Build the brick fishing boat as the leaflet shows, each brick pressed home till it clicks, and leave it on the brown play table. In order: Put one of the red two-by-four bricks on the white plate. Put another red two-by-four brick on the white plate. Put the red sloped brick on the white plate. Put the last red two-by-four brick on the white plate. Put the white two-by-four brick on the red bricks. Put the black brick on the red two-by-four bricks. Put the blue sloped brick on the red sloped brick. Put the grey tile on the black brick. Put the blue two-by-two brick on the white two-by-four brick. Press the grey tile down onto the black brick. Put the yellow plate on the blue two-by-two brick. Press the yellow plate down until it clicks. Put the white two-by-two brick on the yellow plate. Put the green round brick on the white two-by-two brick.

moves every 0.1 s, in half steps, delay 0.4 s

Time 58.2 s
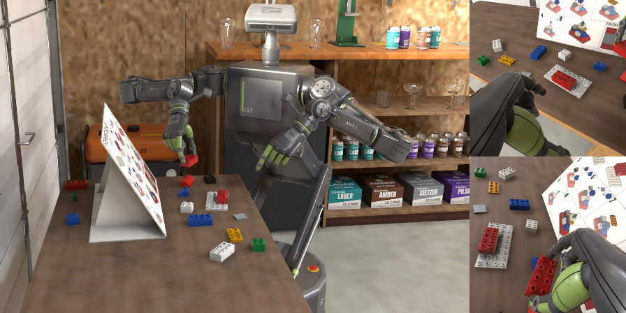C518 R466639666531594487461500408040t515508625i515581625m506545562r489542556l478542551e414605756 L525639652459586529557500582061t515505624i515401625m506456574r490460566l479461560e627629664

B505533452
B504527460
B502521470
B501514480
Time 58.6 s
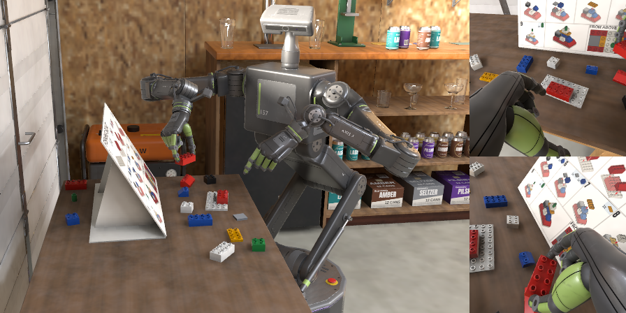C518 R463639669527594481443500418040t515508625i515581625m506545562r489542556l478542551e430605768 L518639643465586537572500569061t515505624i515401625m506456574r490460566l479461560e621629636

B501506491
hold
hold
hold
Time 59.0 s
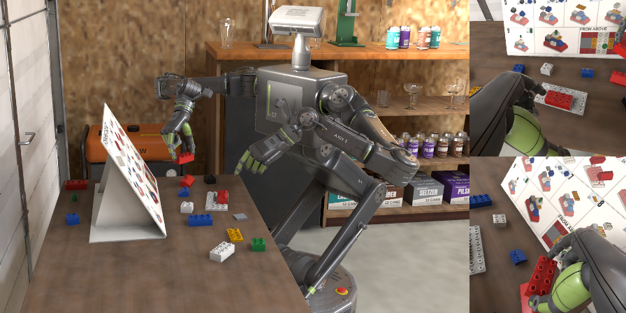C518 R461639671525594478434500425040t515508625i515581625m506545562r489542556l478542551e439605773 L513639640470586540580500560061t515505624i515401625m506456574r490460566l479461560e616629623

hold
hold
hold
hold
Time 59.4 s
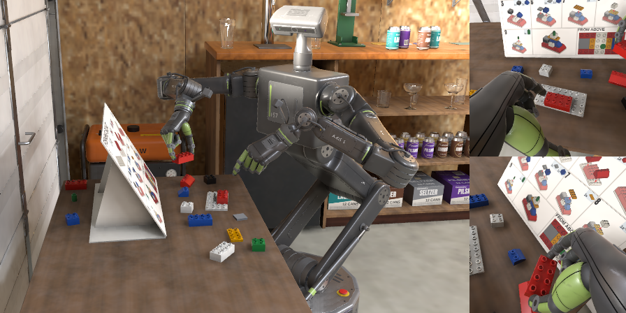C518 R461639672525594477433500426040t515508625i515581625m506545562r489542556l478542551e439605773 L512639640470587540580500560061t515505624i515401625m506456574r490460566l479461560e616629622

R513506483500488500500
R526514461500476500500
R535520444500468500500
R537522439500464500500
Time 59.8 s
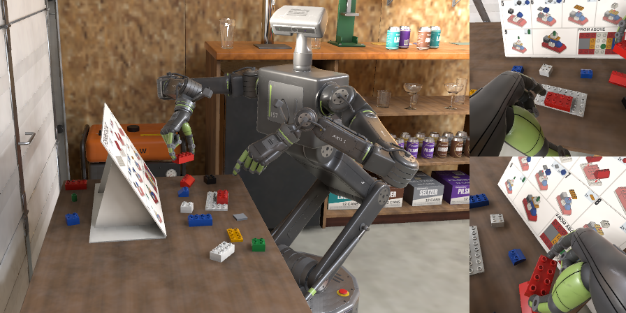C518 R461639671525594478433500426040t515508625i515581625m506545562r489542556l478542551e439605773 L513639639470587540580500560061t515505624i515401625m506456574r490460566l479461560e616629622

R539522439500462500500
R540520441500462500500
R538520441500464500500
R540522441497464499500e521510435
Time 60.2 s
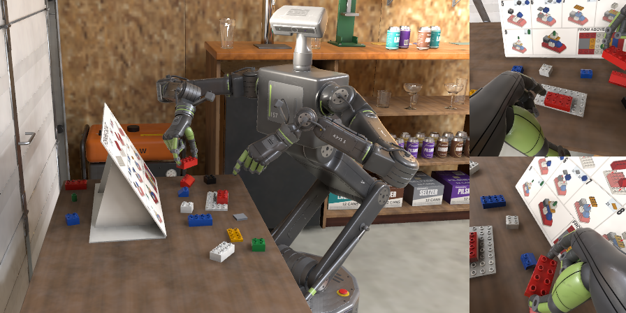C518 R467642662529594483448500415040t515508625i515581625m506545562r489542556l478542551e440608762 L513639639470587540580500560061t515505624i515401625m506456574r490460566l479461560e616629622

R540522441497464499500
R537522444498464501500
R528524455500470500500
R517526472500480500500
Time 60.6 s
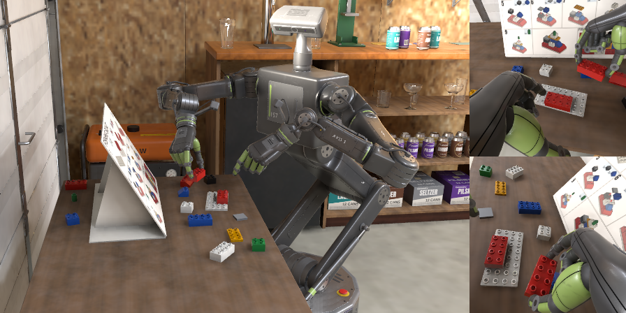C518 R477648648533594493477501403040t515508625i515581625m506545562r489542556l478542551e444610748 L513639639470587540580500560061t515505624i515401625m506456574r490460566l479461560e616629622

R507516491498490501500
R502504499
hold
hold
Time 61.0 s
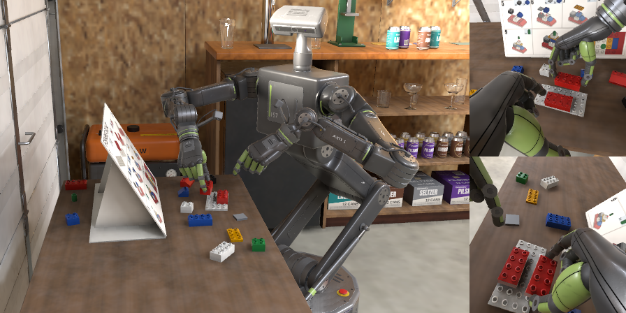C518 R483653638534594500497501400040t515508625i515581625m506545562r489542556l478542551e449614737 L513639639470586540580500560061t515505624i515401625m506456574r490460566l479461560e616629622

R507500502
R511502500500498500500
R513504501
R513504500
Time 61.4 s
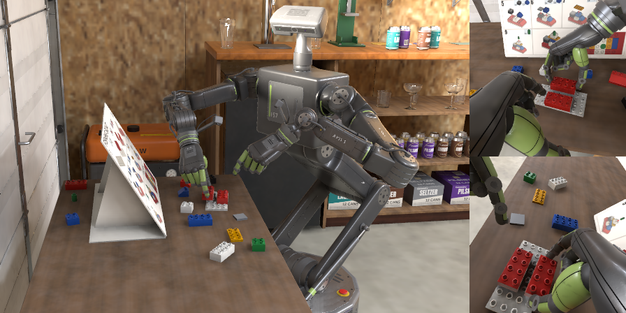C518 R483654637534594500500500400040t515508625i515581625m506545562r489542556l478542551e450615736 L513639640470587540580500560061t515505624i515401625m506456574r490460566l479461560e616629622

R508504499499500498500
R503504501
R500502504
R500500506
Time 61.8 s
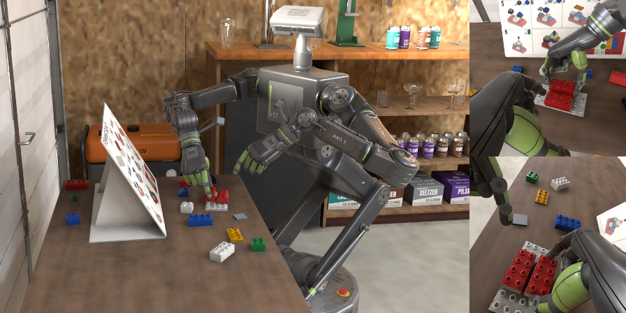C518 R485655637534594500501500400040t515508625i515581625m506545562r489542556l478542551e450615735 L513639639470586540580500560061t515505624i515401625m506456574r490460566l479461560e616629622

R501500502
hold
R501500502
R499502503
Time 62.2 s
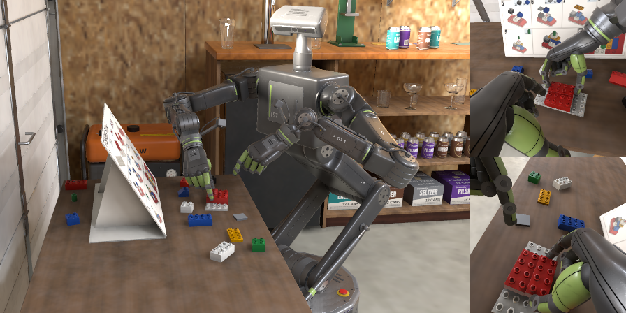C518 R486656637535594500501500400040t515508625i515581625m506545562r489542556l478542551e450616736 L513639639470587540580500560061t515505624i515401625m506456574r490460566l479461560e616629622

R499504503
R501506502
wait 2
R501514502t500521498i502482498m500500501r500501500
R501522502t501534494i503469493r500500501l501500501
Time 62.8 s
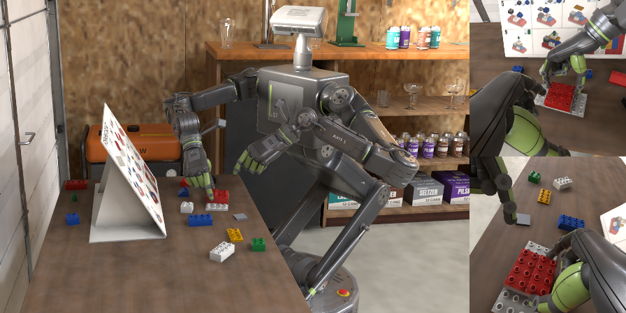C518 R486657637535594500501499400040t516508624i515581625m506545562r489542556l478542551e451616735 L513639640470587540580500560061t515505624i515401625m506456574r490460566l479461560e616629622

R500528504t502545489i504461488
R500532504t502546489i504461488l501500500
R505534502t503546488i505459486r500501499l500500499
R514530503m500500499
hold
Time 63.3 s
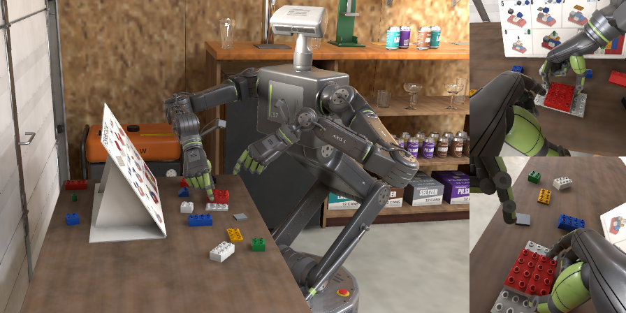C518 R486657637535594499501499400040t516508624i516580625m506545563r490542557l478542552e451617735 L513639640470587540580500560061t515505624i515401625m506456574r490460566l479461560e616629622

R510530503
R500530504
R495528504
R495520504
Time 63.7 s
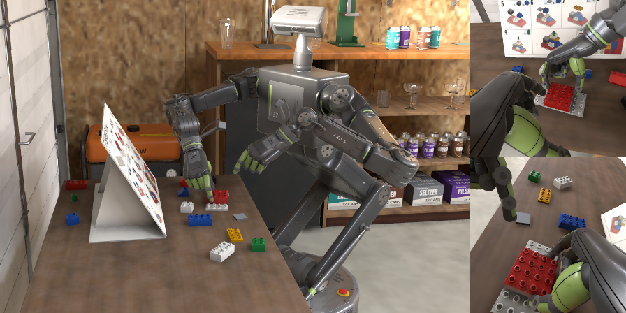C518 R487658637535594499501498400039t516508624i513580624m506545563r490543556l478542551e451618735 L513639640470587540580500560061t515505624i515401625m506456574r490460566l479461560e616629622

R498510505
R498504505
R500500504e497490499
hold
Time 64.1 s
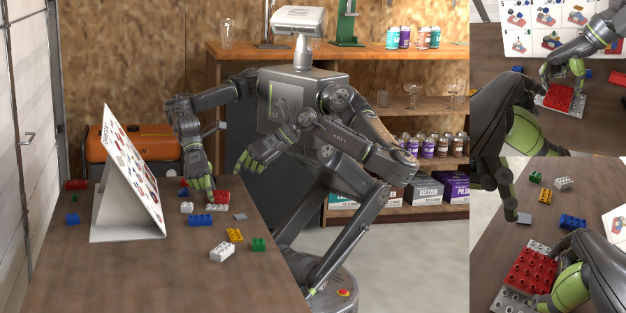C518 R487658637535594499501498400039t518508624i514579624m506545562r490543556l478542551e451618735 L513639640470587540580500560061t515505624i515401625m506456574r490460566l479461560e616629622

hold
hold
R497500503t501524497i503478496
R499498503t501500500i500499500
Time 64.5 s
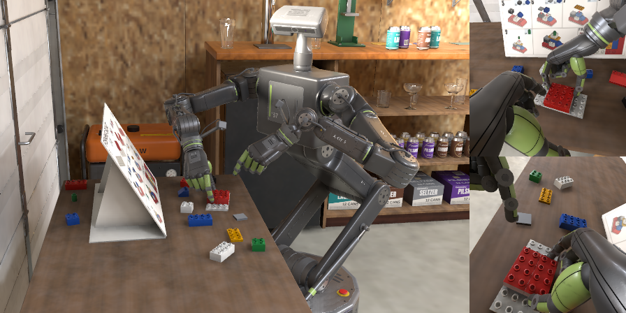C518 R487658637535594500501499400039t517508624i514580625m506545562r490543556l478542551e451616735 L513639639470586540580500560061t515505624i515401625m506456574r490460566l479461560e616629622

R499496503t500498500i500502500
R499492503t500496500i500504500
R500470504500504500500t499492499i500510500m500499503r500499502l500499501
R495446510499510498500t498486499i500518500m500499506r500500504l501497503
R476440539500520494500t498490500i500514501r500499504l501498505
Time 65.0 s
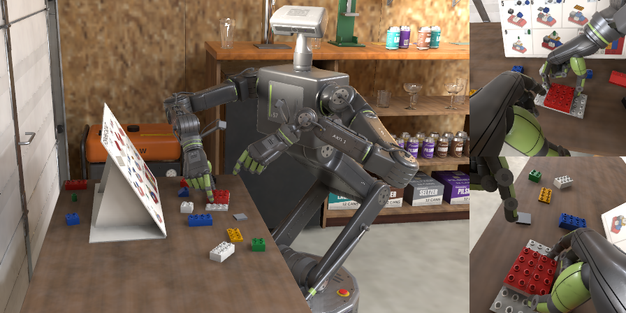C518 R486658637535594500501500400043t517505624i514582625m506545562r490543556l478542551e451616735 L513639639470586540580500560061t515505624i515401625m506456574r490460566l479461560e616629622

R455452570499530492500t499496500i501507500m500500506r500497504
R441472590498534490500m500500506r500498504l500500502
R437488596498534490500t500502500i500499500r500499505l500500502e466496615
R436498598498534490500m500500503
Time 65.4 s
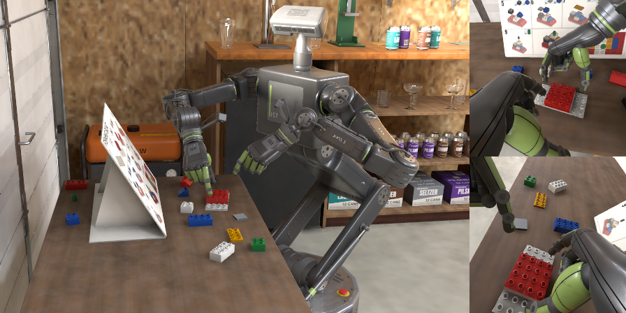C518 R484649640536593497493500400063t515493624i514599625m506544568r490542560l479539554e448612739 L513639639470586540580500560061t515505624i515401625m506456574r490460566l479461560e616629622

R439498599497532491500l501500502
R439498599497532491500r500500501
R439500599497532491500l500500502
R439498599495532491500
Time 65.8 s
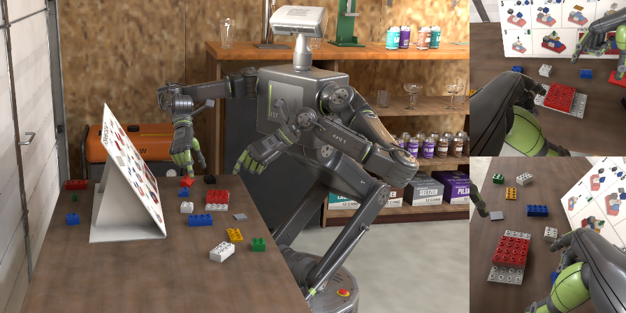C518 R471646659541590486468500405062t515495624i515599625m506544574r490540565l478539557e440611764 L513639640470586540580500560061t515505624i515401625m506456574r490460566l479461560e616629622

R439498599495532491500l500500501e524486617
R433498595495530493500e530478610
R426498583495530493500
R414500562495528491500
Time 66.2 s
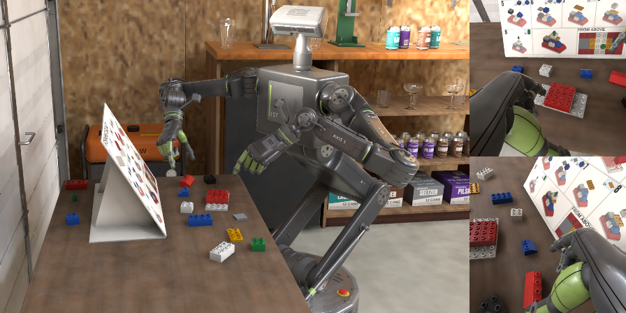C518 R458645680542587472446499416061t515495624i515599625m506544574r490540566l478539559e441612790 L513639640470586540580500560061t515505624i515401625m506456574r490460566l479461560e616629622

R400504541493528492500
R393506512493528494500
R393508486494528496500
R396508466492528496500
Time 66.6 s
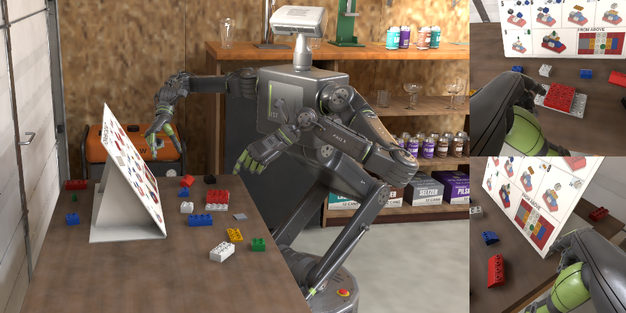C518 R441645697539583460428500431061t515495624i515599625m506544574r490540566l478539559e448608810 L513639640470587540580500560061t515505624i515401625m506456574r490460566l479461560e616629622

R400510454492526496500e477514443
R405510445490526497500
R410508440490526497500
R413510436490526497500
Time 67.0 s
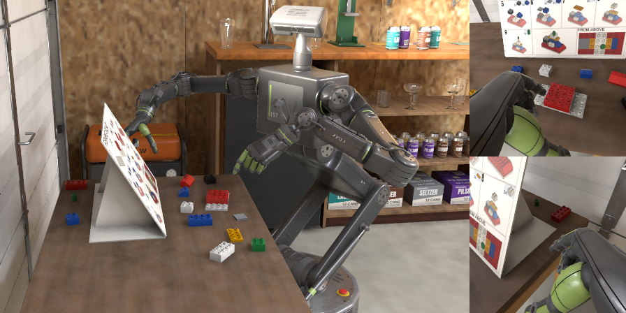C518 R415647694532578447414500449061t515495624i515599625m506544574r490540566l478539559e447610806 L513639640470587540580500560061t515505624i515401625m506456574r490460566l479461560e616629622

R415510431490526497500
R422510433491524499500
R432508436494522500500
R447504449494518500500e498500424
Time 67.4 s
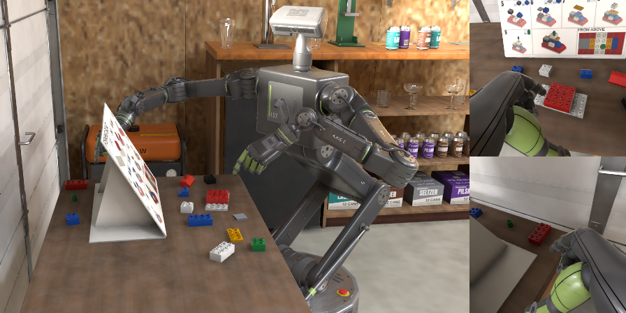C518 R397650683525574438407500463061t515495624i515599625m506544574r490540566l478539559e442614791 L513639640470587540580500560061t515505624i515401625m506456574r490460566l479461560e616629622

R463500463494512500500e500496442
R480498480e502500465
L500500504500498500500
R502498499501502502500 L484504514500492500500
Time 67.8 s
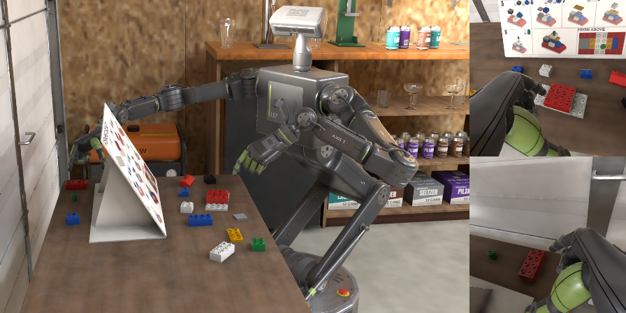C518 R382652670516570431402501478061t515495624i515599625m506544574r490540566l478539559e441617773 L513639640470587540580500560061t515505624i515401625m506456574r490460566l479461560e616629622

L466508530500484500500
L448514543500476500500
L434518552498468501500
L427518557498466501500
